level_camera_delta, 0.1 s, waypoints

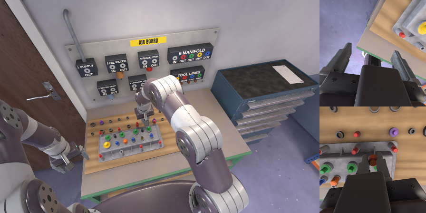R -88 738 521, -5 99 13, 93 0 37, 20. L -381 686 249, 0 100 0, 83 0 56, 94. Base. Camera 854, 0 76 65, 100 0 0

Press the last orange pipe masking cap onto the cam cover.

R495495469499496499480 L499500501501501500500 B500499500
